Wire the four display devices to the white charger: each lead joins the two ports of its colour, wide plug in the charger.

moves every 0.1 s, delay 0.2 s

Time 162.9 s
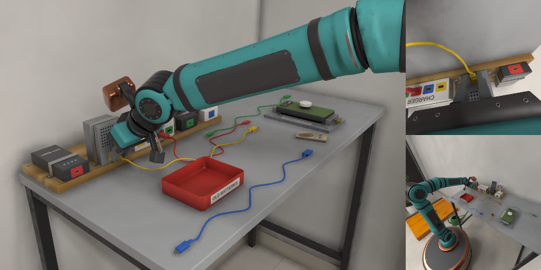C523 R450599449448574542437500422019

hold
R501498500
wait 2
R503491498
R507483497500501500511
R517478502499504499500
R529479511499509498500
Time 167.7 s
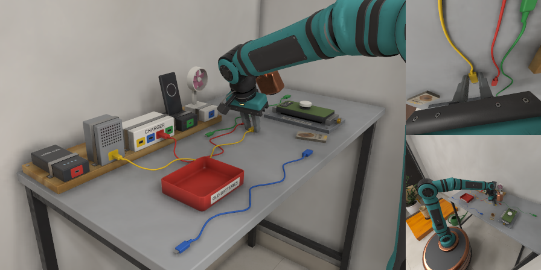C523 R538608513525591532421500561016

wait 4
R498489497500498500500
R494479494500496500500
R484470486500488500500
R472468476500479500500
R460472466500471500500
R451476459500466501500
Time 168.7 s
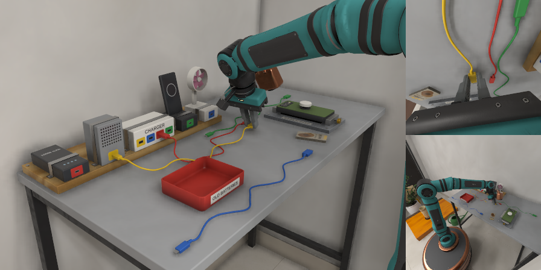C523 R535602511523591534416501555016

R447481455500464501500
R445484453500462501500
R443487453500462501500
R442489452499462501500
R442492452499462501500
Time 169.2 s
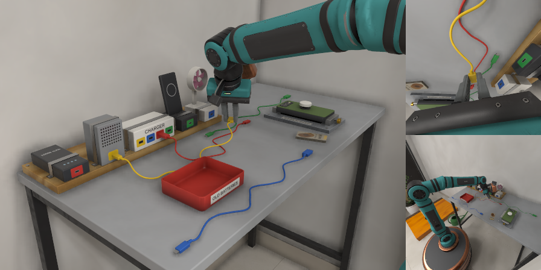C523 R515594495505591540401501511016

R441494451499462501500
R441496452499462501500
R441498453499463501500
R443501456499464501500
R446503460500466501500
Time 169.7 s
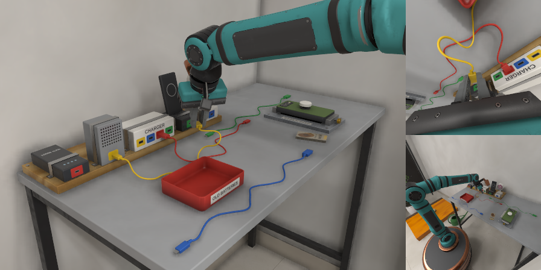C523 R492591476485592537409501460016

R451508468500471501500
R457513476499477501500
R466517487499485501500
R476519496
R487513501
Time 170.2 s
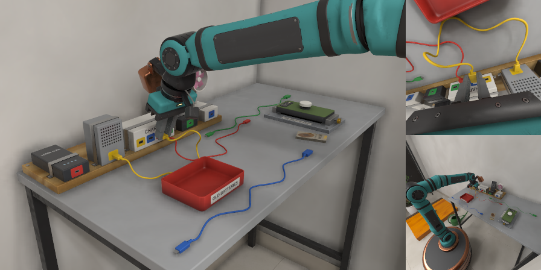C523 R472594462471592528433501426016

hold
R499502500
hold
hold
hold
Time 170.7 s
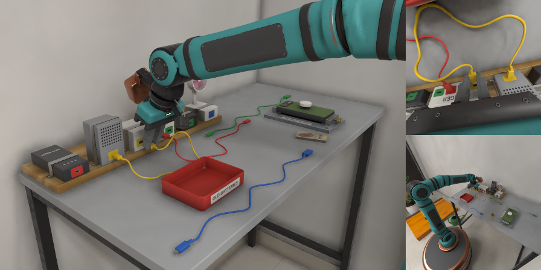C523 R467598462469592526436500423016

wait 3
R501498500
hold
hold
R500499502
R498499504
R497499505
R496499504
R496499504
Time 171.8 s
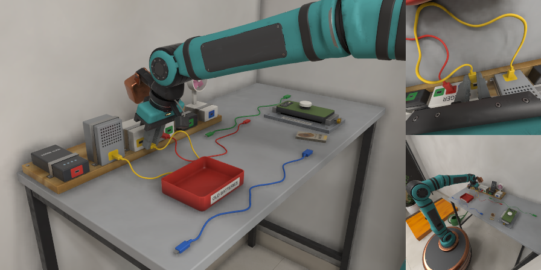C523 R467598463469592526436500423016

R496499503
R495499504
R494499505
R493499506
R493499507
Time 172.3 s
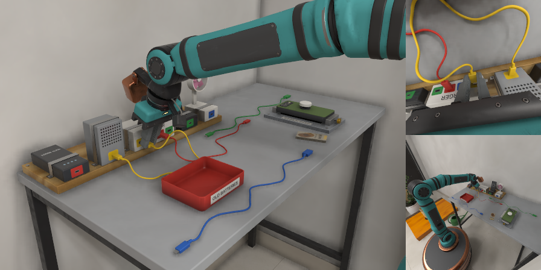C523 R465598464470592525436500423016

R493499506501500501500
R494499506
hold
hold
hold
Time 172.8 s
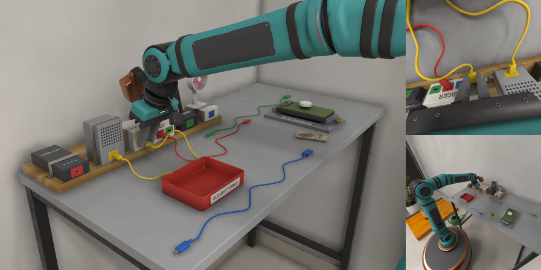C523 R464598466471593524436500423016

R499499501
R501499500
R502499499
hold
hold
hold
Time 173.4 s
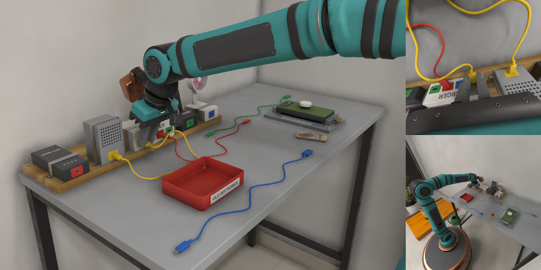C523 R464598466470592525436500423016

R502499500500500500510
R501498500500500500507
hold
R500498499
hold
